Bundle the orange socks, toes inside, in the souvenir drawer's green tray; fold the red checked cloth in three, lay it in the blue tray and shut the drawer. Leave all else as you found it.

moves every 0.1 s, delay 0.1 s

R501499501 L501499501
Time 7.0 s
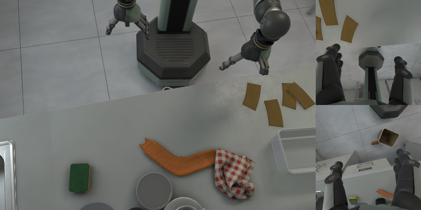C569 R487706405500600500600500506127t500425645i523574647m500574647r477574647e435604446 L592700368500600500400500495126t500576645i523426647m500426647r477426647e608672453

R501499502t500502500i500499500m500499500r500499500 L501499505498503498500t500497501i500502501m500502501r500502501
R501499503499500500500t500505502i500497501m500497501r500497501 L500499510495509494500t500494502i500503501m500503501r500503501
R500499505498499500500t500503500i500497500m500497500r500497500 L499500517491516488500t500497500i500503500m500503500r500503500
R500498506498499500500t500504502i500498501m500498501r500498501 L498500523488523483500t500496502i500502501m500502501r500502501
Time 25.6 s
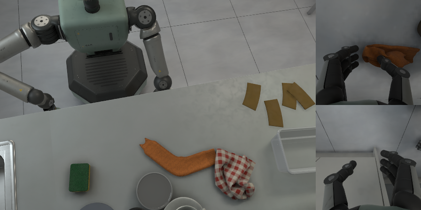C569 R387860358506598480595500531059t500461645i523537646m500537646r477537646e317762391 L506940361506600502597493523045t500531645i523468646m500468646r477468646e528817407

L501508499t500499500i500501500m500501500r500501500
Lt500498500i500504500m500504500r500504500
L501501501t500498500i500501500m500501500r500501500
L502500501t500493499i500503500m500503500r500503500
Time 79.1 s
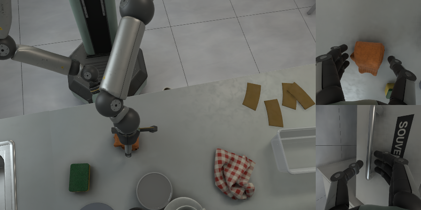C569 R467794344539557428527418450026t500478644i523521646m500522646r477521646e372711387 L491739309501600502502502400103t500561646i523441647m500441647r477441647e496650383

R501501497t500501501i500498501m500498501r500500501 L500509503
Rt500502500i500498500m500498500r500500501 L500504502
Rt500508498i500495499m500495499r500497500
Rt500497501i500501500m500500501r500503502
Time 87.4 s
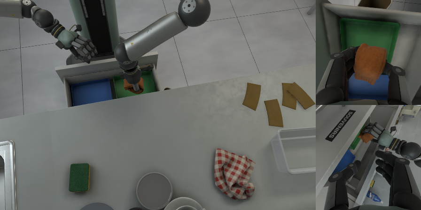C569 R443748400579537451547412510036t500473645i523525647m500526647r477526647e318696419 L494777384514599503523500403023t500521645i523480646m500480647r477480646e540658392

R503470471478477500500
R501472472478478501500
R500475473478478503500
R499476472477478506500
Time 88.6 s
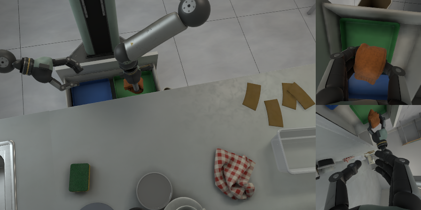C569 R439717358585552507502484599034t500474645i523524647m500525647r477525647e316659393 L494777384514599503523500403023t500521645i523480646m500480647r477480646e540658392

R492471474487493516500m500499500r500499500
R494478484491496512500
R497488493
R499496499499500502500
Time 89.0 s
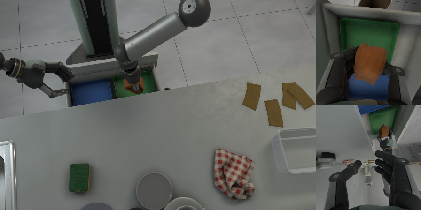C569 R436707348572569504495499600033t500474645i523524647m500524647r477524647e320653387 L494777384514599503523500403023t500521645i523480646m500480647r477480646e540658392

R500500501
hold
hold
hold
R502500502
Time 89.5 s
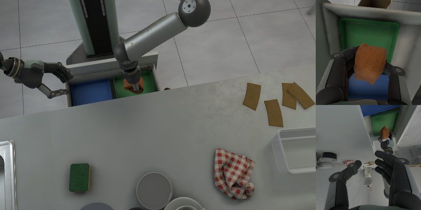C569 R435707348571571504495500600033t500474645i523524647m500524647r477524647e321653387 L494776384514599503523500403023t500521645i523480646m500480647r477480646e540658392

L501500500
R502500502
hold
hold
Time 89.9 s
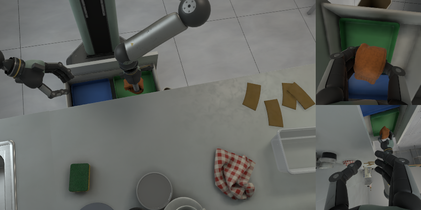C569 R436707348571571504495500600033t500474645i523524647m500524647r477524647e321653386 L494777384514599503523500403023t500521645i523480646m500480647r477480646e540658392

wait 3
L501504501
L501510501
L501517502e499515502
L501522502e500524505
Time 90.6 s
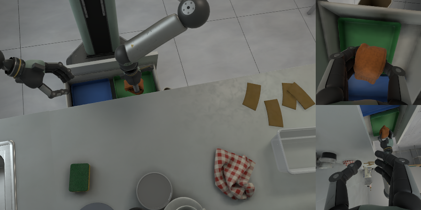C569 R436707348571571504495500600033t500474645i523524647m500524647r477524647e321653386 L495780384514599503523500403023t500521645i523480646m500480647r477480646e539660392

L501524502e499524505
L501525503
L501525503
L501524503e497521505
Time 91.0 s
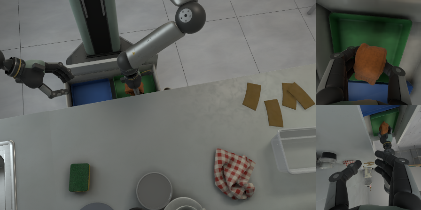C569 R436707348571571504495500600033t500474645i523524647m500524647r477524647e321653386 L495791384514599504523500403023t500521645i523480646m500480647r477480646e539669394

L500518501e500520507
L501513501t500501500i500499500r500499500e501516507
L501506501t500509501i500492501m500492501r500492501
Lt500523502i500477502m500477502r500477502
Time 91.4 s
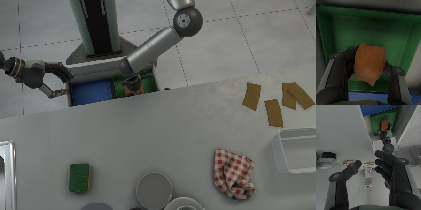C569 R436707348571571504495500600033t500474645i523524647m500524647r477524647e321653386 L495798385514599503523500403026t500522645i523478646m500479647r477478646e538677397

Lt500532500i500472501m500469500r500472501
Lt500527499i500474499m500474499r500475499
hold
hold
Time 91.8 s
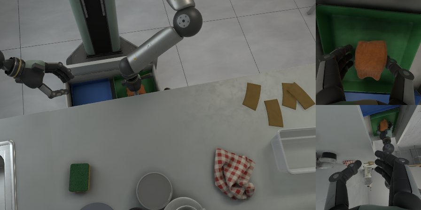C569 R436707348571571504495500600033t500474645i523524647m500524647r477524647e321653386 L495798385514599503523500403086t500552645i523449647m500448647r477449647e538677397

hold
hold
hold
L500498501
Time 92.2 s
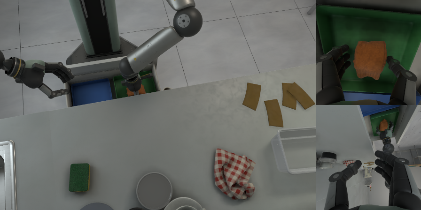C569 R436707348571571504495500600033t500474645i523524647m500524647r477524647e321653386 L495798385514599503523500403091t500555645i523446647m500446647r477446646e538677397

L500494501
L501489501t500501500
L501482501r500499500
L500476501
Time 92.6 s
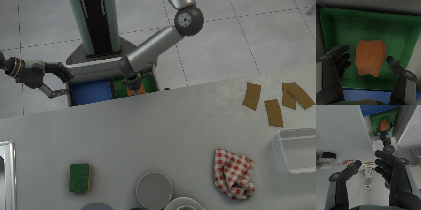C569 R436707348571571504495500600033t500474645i523524647m500524647r477524647e321653386 L495795385514599503523500403091t500555645i523446647m500446647r477446646e539676396

L500472501t500501500i500499500m500499500r500499500
L501470501t500501500
L503463501500503502500
L504454502499505504500t500502500i500499500m500499500r500499500
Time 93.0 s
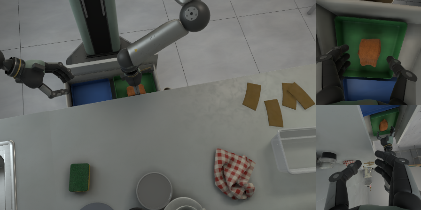C569 R436707348571571504495500600033t500474645i523524647m500524647r477524647e321653386 L495780385513599503521500402093t500556645i523446647m500446647r477446646e545666396

L505449502499506505500t500501500
L505449502499507506500t500501500e524465513
L507448502499507506500e524462516
L508449502500508505500t500501500i500499500m500498500r500499500
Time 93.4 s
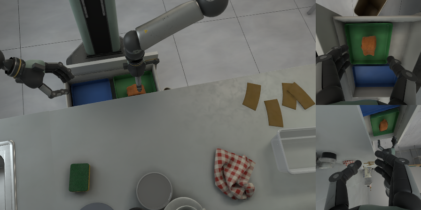C569 R436707348571571504495500600033t500474645i523524647m500524647r477524647e321653386 L498758385504600500511499401094t500557645i523445647m500445647r477445646e556651402

L510452500500512501500
L511457499499517497500t500501500i500498500r500498500
R500499501 L513461498498522493500t500502500e495459501
L514464497498525491500e487451498
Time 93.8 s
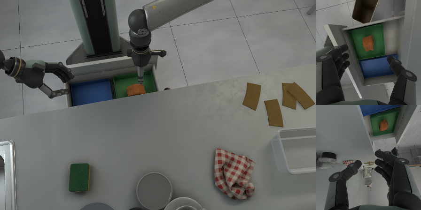C569 R436707348571571504495500600033t500474645i523524647m500524647r477524647e321653386 L502741385505600498491498400096t500557645i523444647m500444647r477444647e560640406

L516465496498526489500i500499500m500499500r500499500e486453500
L515468497498524490500i500499500m500498500r500499500e487457504
L513474498499520492500t500501500i500499500r500499500e490468505
L510482498499514494500e495481504
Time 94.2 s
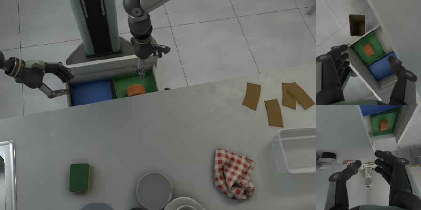C569 R436707348571571504495500600033t500474645i523524647m500524647r477524647e321653386 L508726383518598489456498410099t500559645i523443647m500442647r477443647e556620407

L506491499500507497500
L502497500500502499500
hold
hold
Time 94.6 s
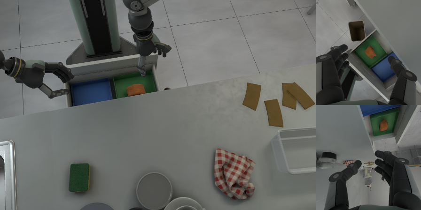C569 R436707348571571504495500600033t500474645i523524647m500524647r477524647e321653386 L510723382521597487447500415100t500559645i523443647m500442647r477443647e554615409

Li500499500r500499500
Lt500503500i500492499m500498500r500492499
Lt500508501i500482497m500492500r500480497
Lt500511501i500470492m500487500r500467490
Lt500513499i500465485m500487499r500470488
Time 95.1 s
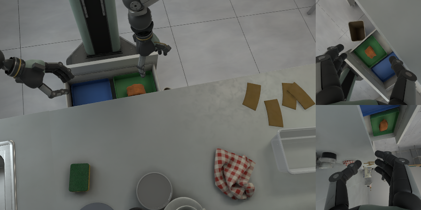C569 R436707348571571504495500600033t500474645i523524647m500524647r477524647e321653386 L510723382521597487447500415110t500564646i523430645m500437647r477428645e554615409

Lt500509499i500474486r500479489
Li500486490r500490493
Lm500499500r500492494
hold
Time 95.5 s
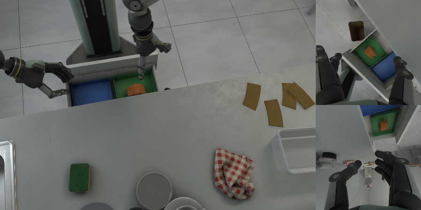C569 R436707348571571504495500600033t500474645i523524647m500524647r477524647e321653386 L510723382521597487447500415126t500575645i523399631m500426646r477402633e554615409

Rr500501500
Rt500493503i500510502m500507502r500511502
Rt500477505i500530503m500523504r500537503
Rt500461503i500559494m500539502r500556496
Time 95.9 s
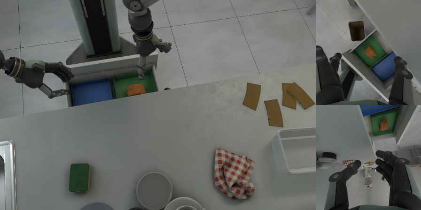C569 R436707348571571504495500600048t500467648i523536649m500532649r477538650e321653386 L510723382521597487447500415126t500575645i523398630m500426646r477397629e554615409

Rt500461499i500563483m500541498r500557486
Rt500469495i500546480m500528496r500542481
Rt500483495
Rt500491497i500510492m500505498r500512490
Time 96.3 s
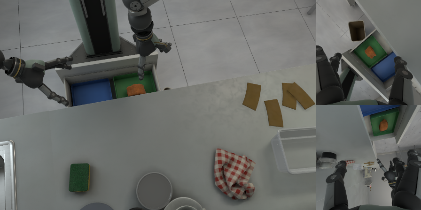C569 R436707348571571504495500600126t500428647i523599633m500572648r477597634e321653386 L510723382521597487447500415126t500575645i523398630m500426646r477397629e554615409

hold
Rt500499499m500499499r500503497 L501499500m500501500
R501499500500499499500t500503501i500500501m500495502r500503498 L505498496499501499500t500499500
R502499499t500501500i500501500m500499500 L509498491499502499500t500498500m500502500
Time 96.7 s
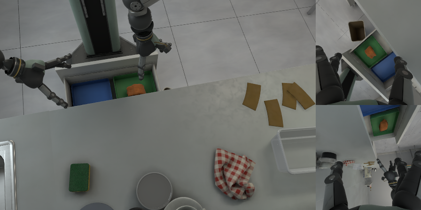C569 R436707348571570504495500600127t500426645i523603629m500572647r477599632e321653386 L510723381521597487447500415126t500575645i523398630m500427646r477397629e554615409

R504499498500499498500t500502500m500499500r500503497 L514497484498503498500t500498501m500504501
R505499497500500497500t500506502i500498501m500489503r500499500 L519496480498504498500t500492503i500502501m500514504r500502502
R504499497500500497500t500500499i500501500m500500499r500501499 L520496478498504498500t500497500i500500499m500502500r500500499
R504498497500499497500t500502499m500499499 L520496477497504497500t500497499i500499499m500502499
